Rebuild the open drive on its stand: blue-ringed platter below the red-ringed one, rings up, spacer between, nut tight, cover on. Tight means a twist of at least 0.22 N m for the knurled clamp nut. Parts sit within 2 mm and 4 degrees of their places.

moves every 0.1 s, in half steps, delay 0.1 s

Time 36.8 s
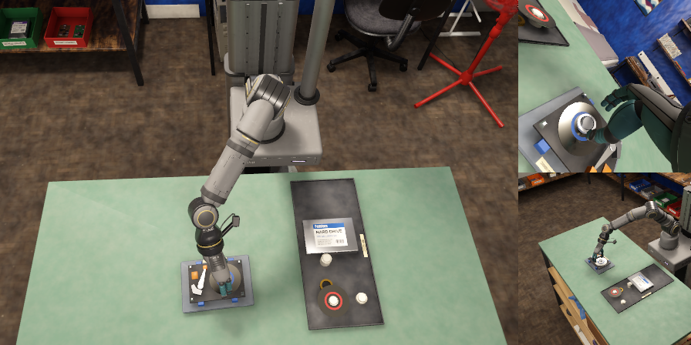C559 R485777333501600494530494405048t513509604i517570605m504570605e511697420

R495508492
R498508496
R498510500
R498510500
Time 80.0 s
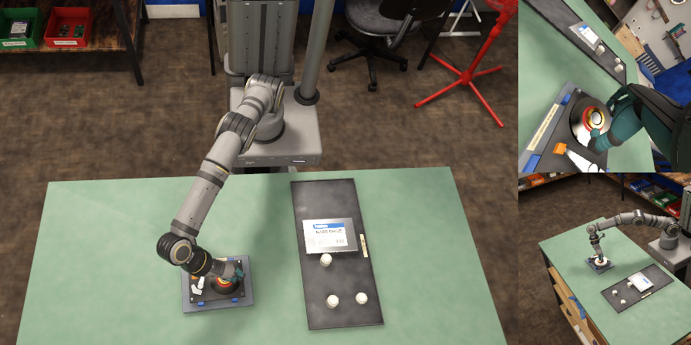C559 R486779337500600500598500481030t513509593i513567591m505537562e492717408

Rt500502498i500501500m500500499
Rt499500500i500498500
Rt500500499i500501500m500500501
Rm500500501
Ri500501500
hold
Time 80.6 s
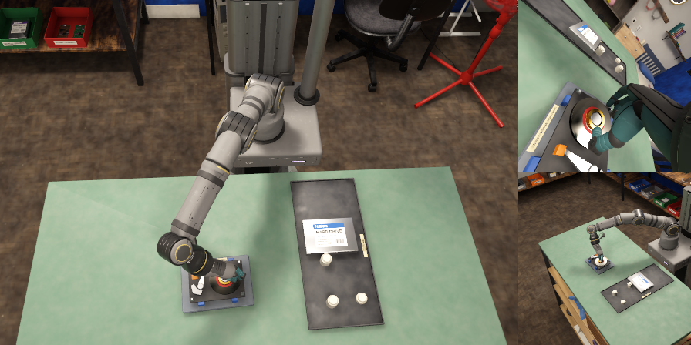C559 R487779337500600500598500481027t513512590i513567591m505536562e492717408

R500506500
R500516500
R500524498
R500524498
R500520498
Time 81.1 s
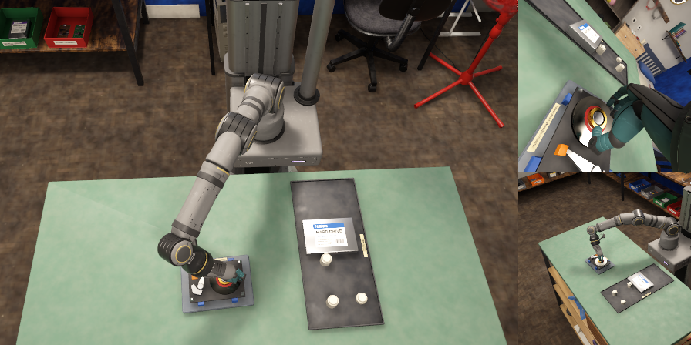C559 R487781337500600500598500481027t513512590i513567591m505536562e492718408

R500516500
R500512500
hold
hold
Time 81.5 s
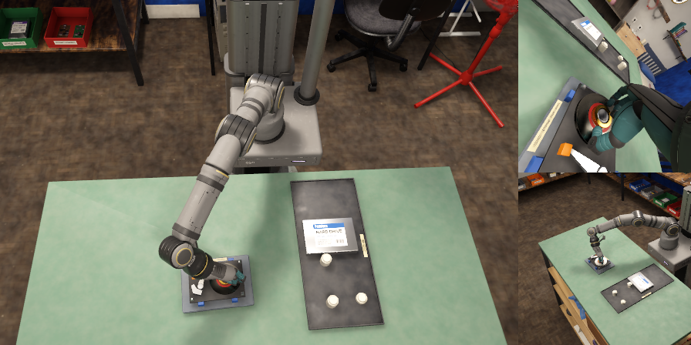C559 R487784336500600500598500481027t513512590i513567591m505536562e492719407

Rt500504500i500495500
hold
hold
Rt501503500i501496501
Ri501496501
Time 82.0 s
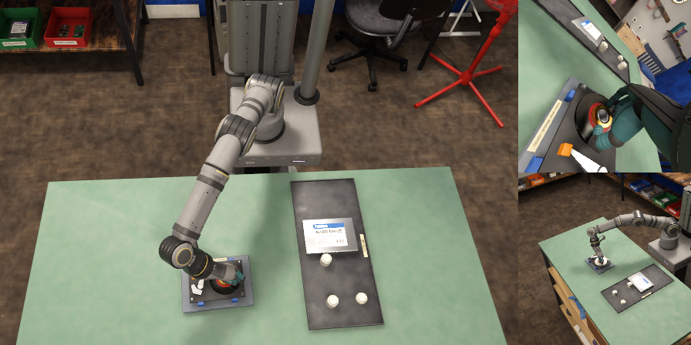C559 R487784336500600499598500481022t513515590i514563591m505536562e492719407

Ri501496501
Rt500497501i500496501
Rt500497500i500496500
Rt500503500i500498500
Rt501511498i501493497m500500498
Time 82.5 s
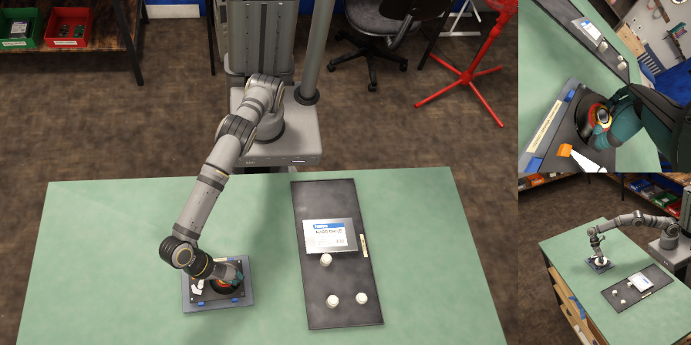C559 R487784336500600499598500481021t513514590i514559591m505536562e492719407

Rt501517496i502487494m500500497
Rt502517495i503485493
R500504500502508500500t502517495i503484493m500500497e510494501
R500504500502524500500m500500497e515478506
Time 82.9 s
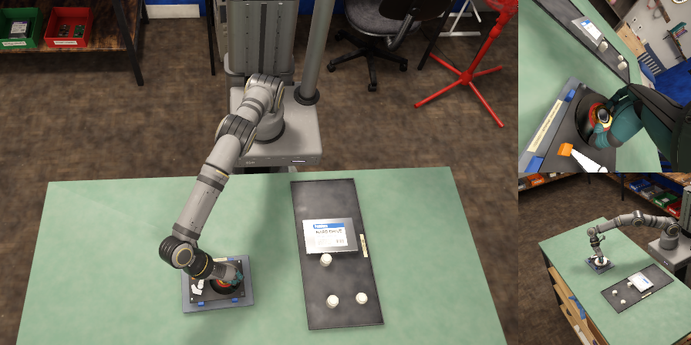C559 R487784336500600499598500481018t513517590i514559591m505536560e492719407

R500504502500538500500
R500504500500546500500m500500497
R500504500500548498500
R498504500500550498500
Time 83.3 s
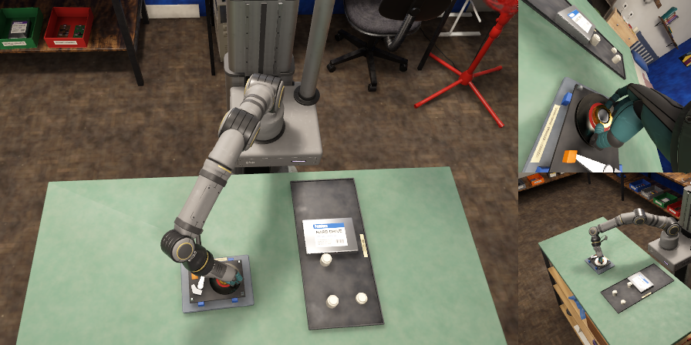C559 R487784337500600500594500465018t512517591i515559591m505537557e495714409

R500504500500550500500m500500498
R500504500500550500500
R500504500502550500500
R500504500502550500500t505517494i502483492m500501499
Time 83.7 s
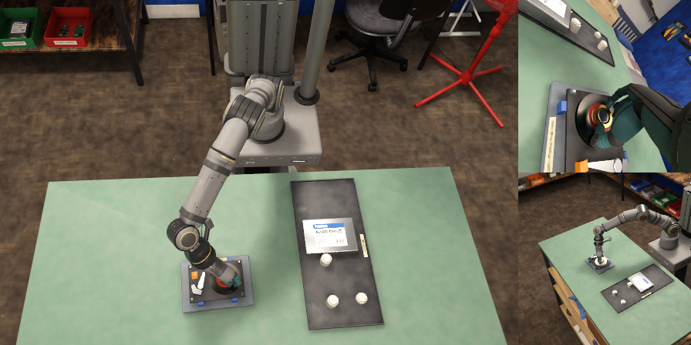C559 R487784337500600499580500440018t511517591i515559591m505537554e497707413

R500504500500544500500
R500504500500534500500
R498504498500526500500
R500504498500520500500
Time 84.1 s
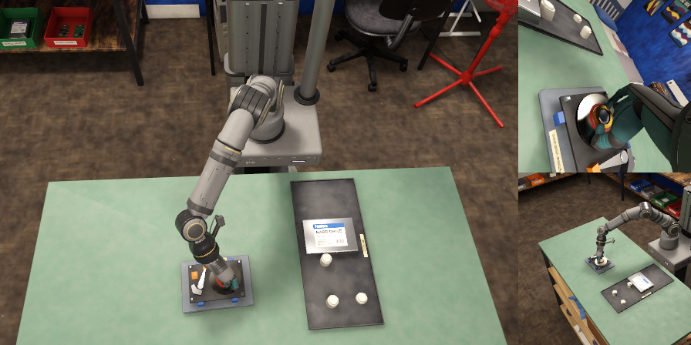C559 R487784337500600500563500422018t510517591i514559591m505537553e500702417

R500504498500520500500
R500504498500518498500
R498504498500518498500
R500500498500498500500t508517494i503484493
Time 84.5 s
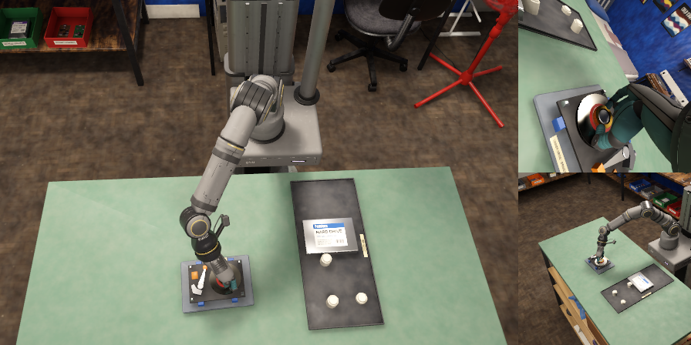C559 R487784337500600500555500416018t509517591i514559591m505538553e502700418

hold
hold
R500500500500500500500
hold
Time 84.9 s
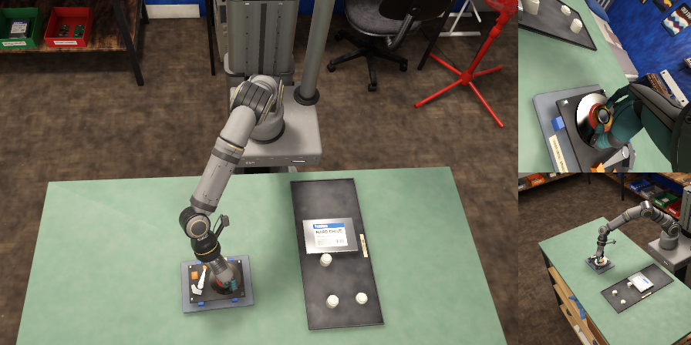C559 R486784336500600500556500417018t511517591i515559591m505538553e501700418

hold
R502500500500510500500
R502500500500518500500
R502500500500518500500
hold
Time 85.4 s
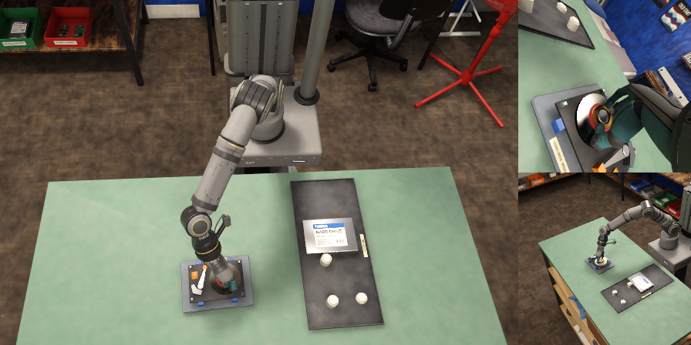C559 R486784337500600500551500414018t511517591i515559591m505538553e502700418

hold
hold
R500500500500510500500
R500500500500518500500t508517493i502483492
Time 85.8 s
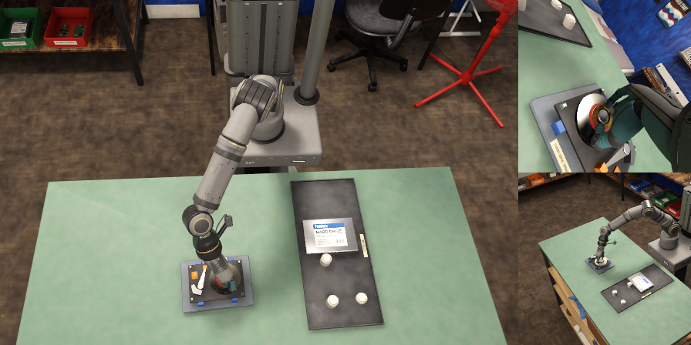C559 R486784337500600500549500413018t511517591i515559591m505538553e502699419

R500500500500518500500
hold
Ri503484493
hold
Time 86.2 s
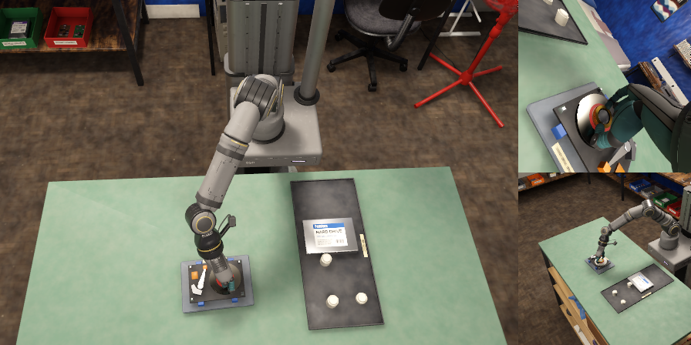C559 R486784337500600500542500409018t511517591i514559591m505538553e503698420

hold
hold
R504502500500510500500i501483492
R504502500500516500500
